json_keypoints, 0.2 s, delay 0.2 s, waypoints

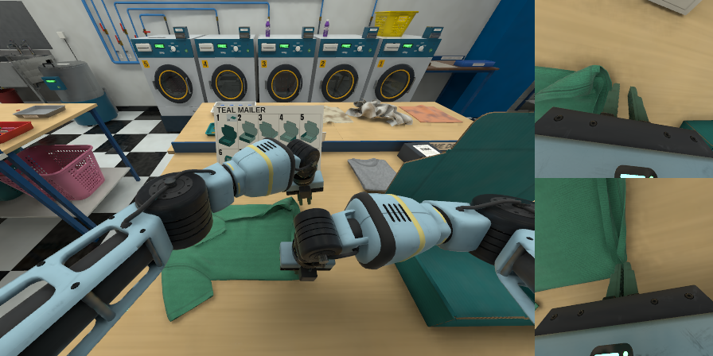R 377 -83 26, 10 1 -99, 0 -100 -1, 3. L 594 -130 44, 10 -20 -98, -2 -98 20, 16. Base. Head 0 42. Camera 191 0 514, 74 0 -67, 0 -100 0
{"right": {"points": [364.3, -84.3, 145.3, 376.9, -71.8, 26.1, 376.9, -94.5, 25.9]}, "left": {"points": [582.1, -106.2, 160.6, 593.7, -147.7, 47.2, 594.7, -112.0, 40.1]}, "base": [0.0, 0.0, 0.000], "head": [-0.001, 0.734]}

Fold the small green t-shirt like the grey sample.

{"right": {"points": [365.0, -83.7, 144.6, 377.5, -72.4, 25.2, 377.5, -94.7, 25.2]}, "left": {"points": [583.6, -89.1, 222.0, 594.0, -123.9, 106.2, 594.5, -87.8, 101.1]}, "base": [0.0, -0.7, 0.000], "head": [-0.005, 0.729]}
